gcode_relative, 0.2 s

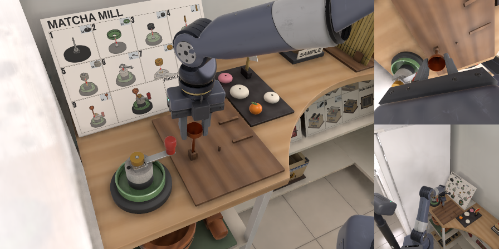R 494 -223 102, 0 0 -100, -92 -39 0, 38. Camera 453 244 596, 9 -70 -71, -99 -14 1

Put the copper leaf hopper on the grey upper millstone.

G91 G1 X2.7 Y2.4 Z46.8 A0.0 B0.2 C-0.3 S27.2
